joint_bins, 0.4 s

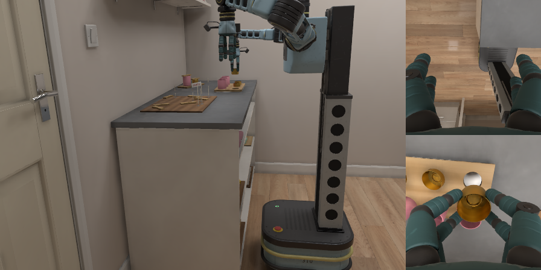R joints 104 85 -101 72 -90 94 72, 411 -604 966, 0 0 -100, -8 100 0, 30, tips 19 -22 131, 19 24 131, -19 24 131, -19 -23 131. L joints 144 75 -117 124 -65 104 -41, 349 289 1095, 0 0 -100, 0 -100 0, 112, tips 19 66 131, 19 -66 131, -19 -66 131, -19 66 131. Torso joints 672. Base. Camera 184 1672 1171, 19 -94 -27, -98 -19 -4

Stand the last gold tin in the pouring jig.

109 128 119 127 135 101 127 32 128 128 128 128 128 128 128 128 128 128 128 128 128 128 128 128 128 128 128 255 128 128 128 128 128 128 128 128 128 128 128 128 128 128 128 128
